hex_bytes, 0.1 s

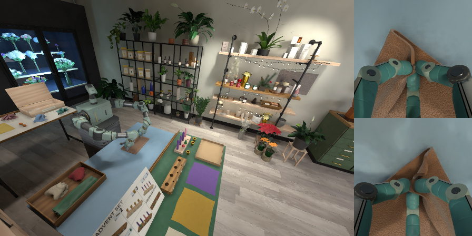R -459 1007 1018, -43 89 18, -9 -24 97, 6, tips 0 -12 144, 9 6 144, -9 5 144. L -373 1008 1231, -43 89 17, 73 23 64, 4, tips 0 11 145, 8 -5 144, -9 -5 144. Base. Camera 1039, 3 51 86, 100 -6 0

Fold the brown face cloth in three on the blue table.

7F97F47FC8028167F6FFF8007C08188418268297BF8288317F98067FD800800800FFF80084381F8477D782A7B77D2831800800800
